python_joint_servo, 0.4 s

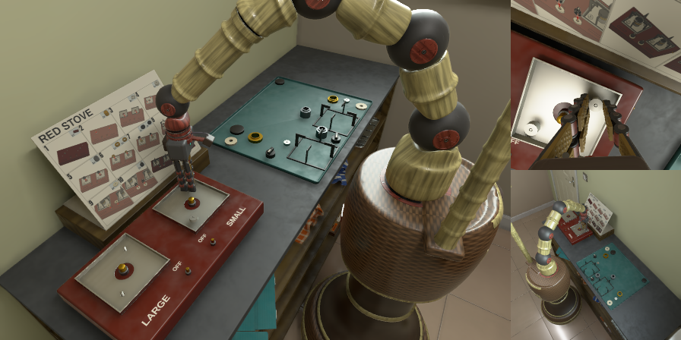R joints -12 28 27 79 0 46 0, 661 132 103, 0 0 -100, 20 -98 0, 23. Torso joints 257. Base. Camera 234 768 816, 24 -70 -67, -95 -31 -2
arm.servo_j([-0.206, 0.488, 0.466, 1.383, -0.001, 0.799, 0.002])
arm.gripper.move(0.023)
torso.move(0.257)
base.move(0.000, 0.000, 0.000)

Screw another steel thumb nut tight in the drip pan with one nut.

arm.servo_j([-0.205, 0.489, 0.467, 1.379, -0.001, 0.801, 0.945])
arm.gripper.move(0.011)
